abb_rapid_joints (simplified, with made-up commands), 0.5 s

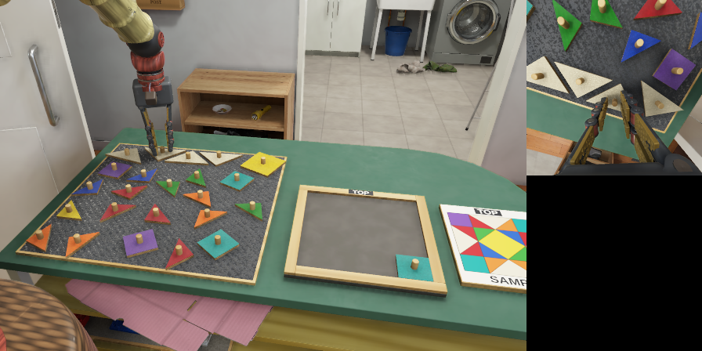R joints -6 52 18 58 0 51 -19, 782 77 888, 0 0 -100, -42 91 0, 26. Torso joints 287. Camera -114 -404 1430, 82 19 -55, 22 -98 -1
MoveAbsJ [-5.8,51.5,18.4,58.4,0.0,51.4,-19.2], v10, fine, tool0;
g_MoveTo 26.3;
Set_torso [287.4];

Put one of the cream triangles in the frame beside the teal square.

g_MoveTo 8.3;
